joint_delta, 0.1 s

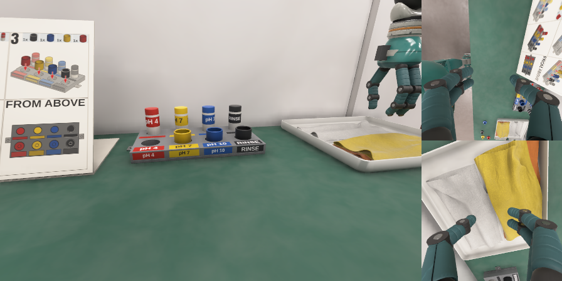R joints 92 75 -68 51 -86 90 12, 578 -526 912, 0 -1 -100, -97 26 0, 55, tips 0 -37 146, 12 36 146, -12 36 146. L joints 129 87 -66 114 -55 110 63, 369 250 1152, 0 0 -100, 100 -1 0, 64, tips 0 41 145, 12 -40 147, -12 -40 147. Torso joints 425. Base. Head -12 20. Camera 193 -18 999, 92 -20 -34, -21 -98 0

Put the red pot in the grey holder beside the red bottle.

R500500500499500500499501t500500500i500500500m500500500 L501499500500500500501501t500500500i500500500m500500500 B501478500
